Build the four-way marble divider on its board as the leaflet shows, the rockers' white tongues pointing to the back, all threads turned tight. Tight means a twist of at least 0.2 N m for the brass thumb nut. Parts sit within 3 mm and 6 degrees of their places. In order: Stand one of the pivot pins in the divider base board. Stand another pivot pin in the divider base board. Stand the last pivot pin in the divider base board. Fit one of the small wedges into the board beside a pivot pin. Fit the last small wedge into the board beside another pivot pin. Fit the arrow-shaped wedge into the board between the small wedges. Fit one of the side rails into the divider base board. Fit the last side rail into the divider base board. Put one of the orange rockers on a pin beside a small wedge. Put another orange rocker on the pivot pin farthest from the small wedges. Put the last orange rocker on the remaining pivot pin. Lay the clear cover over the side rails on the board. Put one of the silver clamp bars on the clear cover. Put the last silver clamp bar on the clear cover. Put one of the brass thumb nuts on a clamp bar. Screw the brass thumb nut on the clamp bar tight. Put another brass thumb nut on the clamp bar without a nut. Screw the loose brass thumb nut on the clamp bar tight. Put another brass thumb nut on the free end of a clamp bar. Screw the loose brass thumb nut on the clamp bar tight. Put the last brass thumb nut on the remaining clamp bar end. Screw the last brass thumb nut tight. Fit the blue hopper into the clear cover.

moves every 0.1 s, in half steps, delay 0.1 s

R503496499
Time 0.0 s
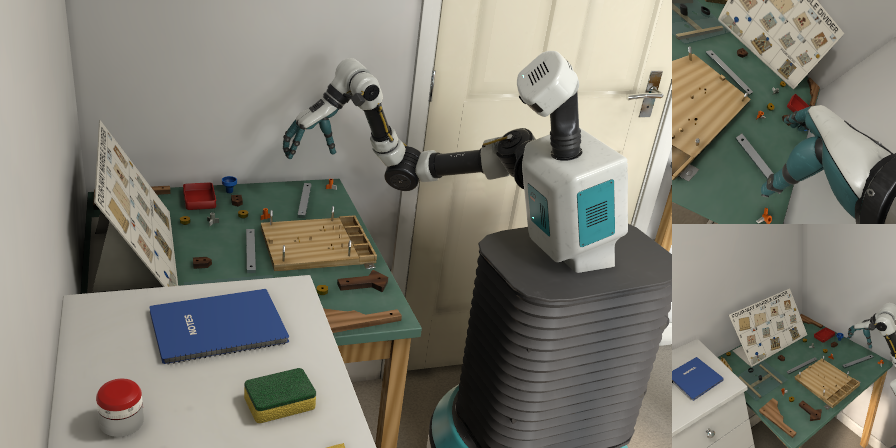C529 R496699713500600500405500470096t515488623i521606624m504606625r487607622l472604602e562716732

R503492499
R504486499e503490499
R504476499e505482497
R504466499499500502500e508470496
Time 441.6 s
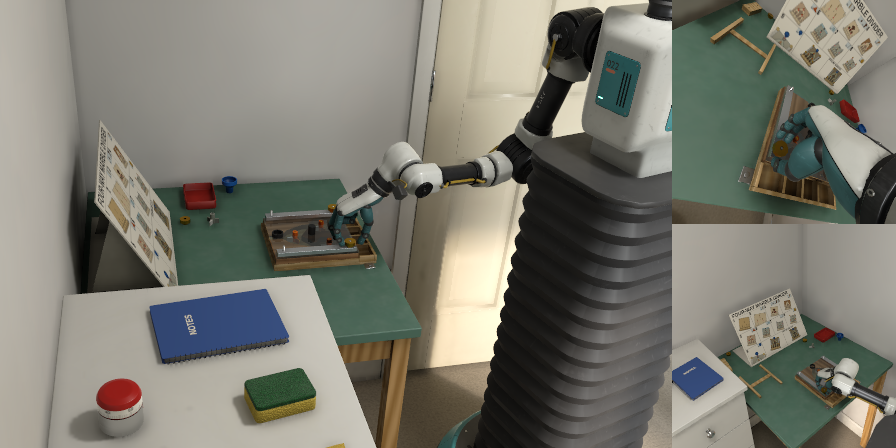C529 R522723643500600500400500492030t515524624i524569625m506569625r490540566l479540559e622678672

hold
hold
hold
R499498497t500505500i500495500m500496500
hold
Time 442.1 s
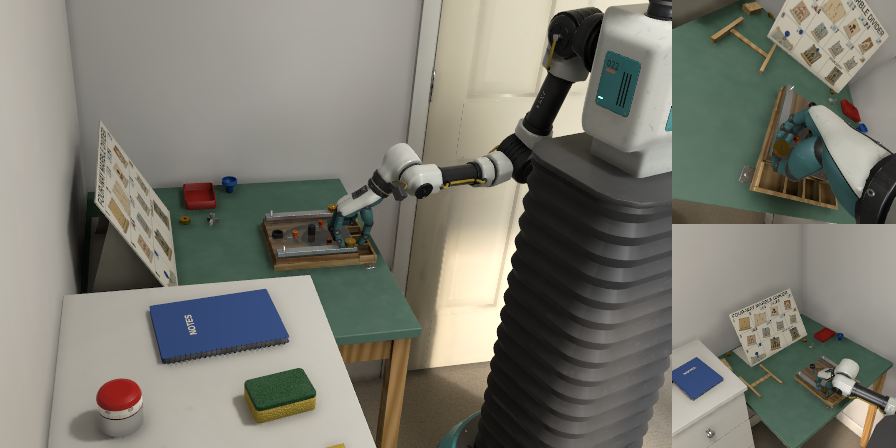C529 R522724644500600500400500493030t515524624i524569625m506569625r490540566l479540559e622678672

R499498497i500495500m500496500
Rt500499500i500495500m500496500
Ri500494500m500501500
Rt502517495i499493497m500494497r500500499
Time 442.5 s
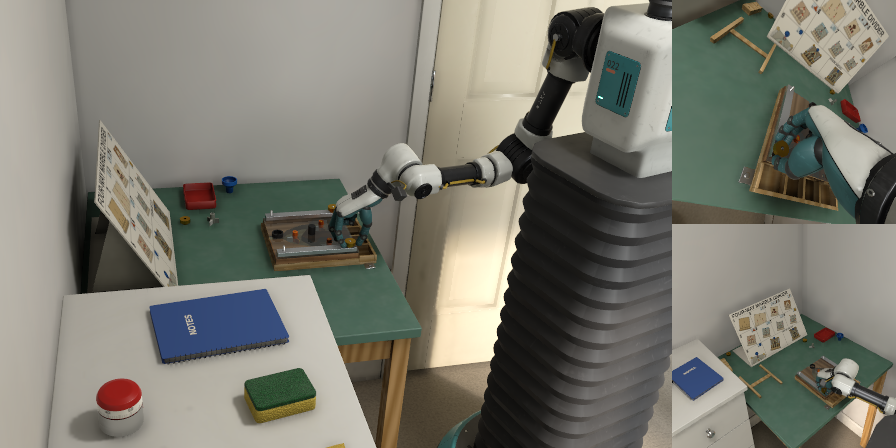C529 R521724644500600500400500493022t515527624i524563626m506565625r490540566l479540559e621678672

R501498498500502500500t504534487i497486494m499486494r500500497l500500498
R503498499500506500500t504536484i497485493m499484493
R501496498500512500500t504531488i498486495m499487495r500500497l501500497
R498496499500518500500i498485495r500500497
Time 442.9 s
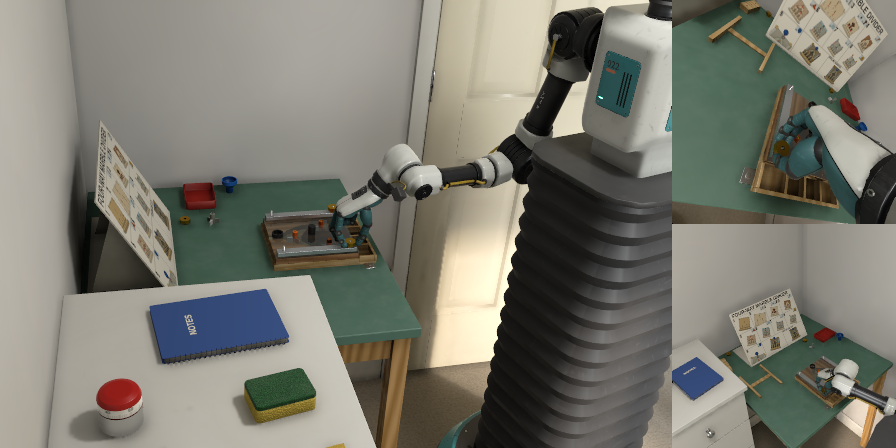C529 R522724644500600500400500495018t514530624i524562625m506564624r490540563l479540557e622678672

R498496499502528501500t505534485i497483494m500484493l501501498
R499496502502536501500t505533486i497485494m500485493r500500497l500500498
R499496502502544501500t505536483i496483493m499483492l500500498
R501496503500548500500t505539480i496482492m498481491r500501497l500500498
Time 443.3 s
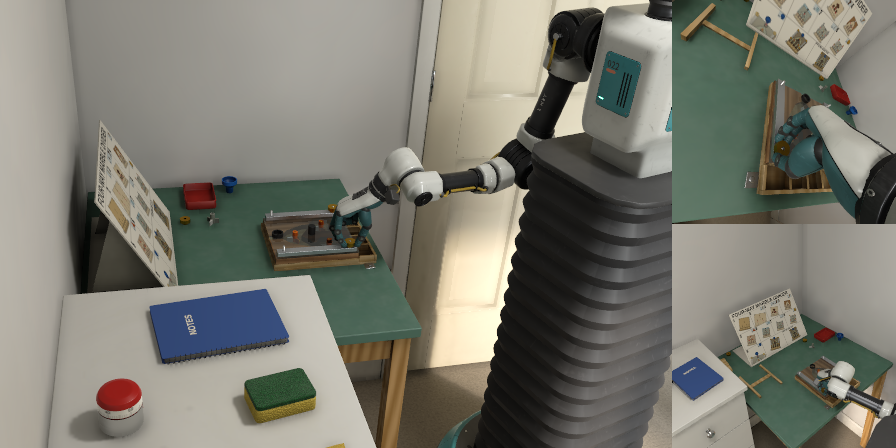C529 R521724643500600500401500515016t515531624i524560625m507564624r490540560l479540554e622679667

R501496504500548500500t506541478i496482492m498480490l500501498
R502496507502544501500m499479490r500501498l500501498
R502496507503530499500t510540479r500501498
R504496508503514499500
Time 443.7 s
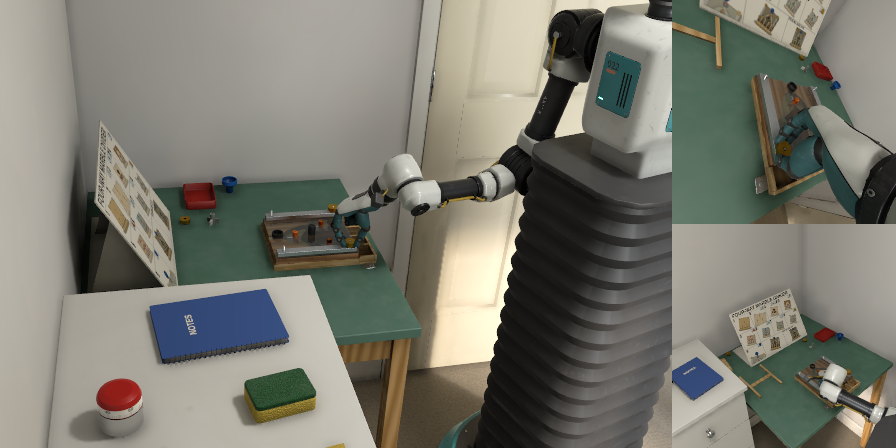C529 R521724643499600499410500544015t510532623i523558624m505565625r490541557l478541552e620680659

hold
Rt513541478m499478488r499502499l500501499
hold
R505496510502514501500
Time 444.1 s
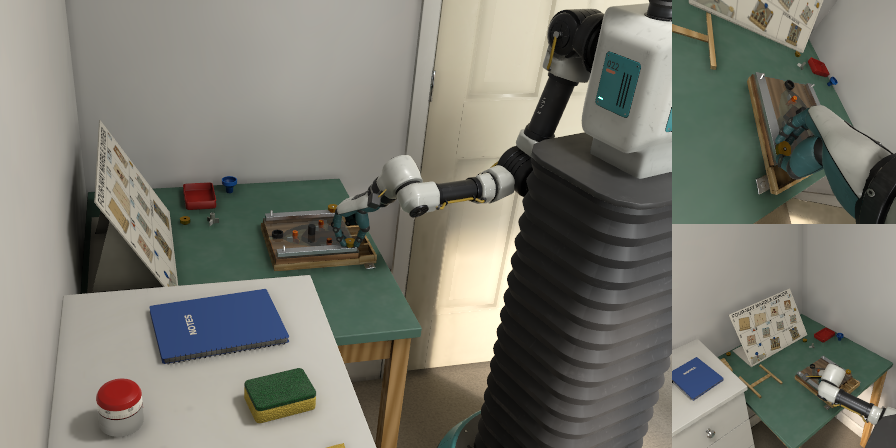C529 R521724643500600499411500546014t510532623i523558624m501564624r490542556l478542551e620680657

R503496509502534501500t513540478m506482491
R503496509503538499500
R504496508503526499500
Rt513540479i496481492
